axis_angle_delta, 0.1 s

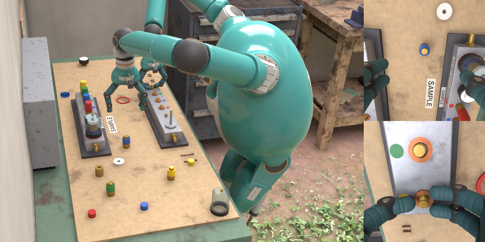R 356 -171 59, 1 -1 -100, 98 18 0, 15, tips 0 -19 130, 12 14 131, -12 13 131. L 456 173 171, 0 0 -100, 98 18 0, 89, tips 0 54 146, 12 -52 147, -12 -52 147. Base. Camera 444 1580 973, -11 -85 -52, -99 10 5

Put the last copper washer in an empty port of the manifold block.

right position: 0.0 0.0 0.0; gripper: 0.0; thumb: 0.0 0.4 -0.1; index: 0.0 -0.3 -0.1; middle: 0.0 -0.3 -0.1
left gripper: 8.9; thumb: 0.0 0.0 0.0; index: 0.0 -0.1 0.0; middle: 0.0 0.0 0.0
